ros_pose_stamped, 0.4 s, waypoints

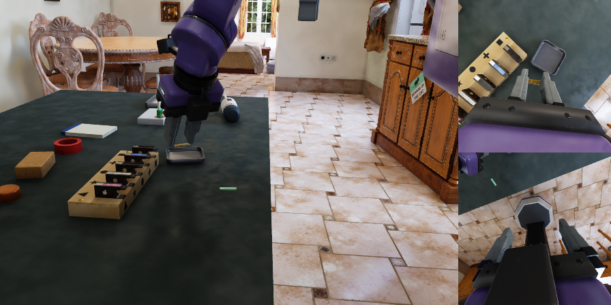R 352 -62 282, 0 0 -100, 0 -100 0, 94. L 556 49 71, 33 -37 -87, -74 -67 0, 27. Camera 318 694 284, 21 -92 -34, -97 -23 2
right_pose: {position: {x: 0.3524, y: -0.0623, z: 0.2816}, orientation: {x: 1.000, y: 0.000, z: 0.000, w: 0.001}}
right_gripper: {position: 0.0940}
left_pose: {position: {x: 0.5564, y: 0.0489, z: 0.0707}, orientation: {x: 0.883, y: -0.392, z: 0.234, w: 0.106}}
left_gripper: {position: 0.0273}

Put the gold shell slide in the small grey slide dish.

right_pose: {position: {x: 0.3532, y: -0.0628, z: 0.2813}, orientation: {x: 1.000, y: 0.000, z: 0.000, w: 0.000}}
left_pose: {position: {x: 0.5735, y: -0.0167, z: 0.0433}, orientation: {x: 0.884, y: -0.392, z: 0.233, w: 0.105}}
left_gripper: {position: 0.0250}
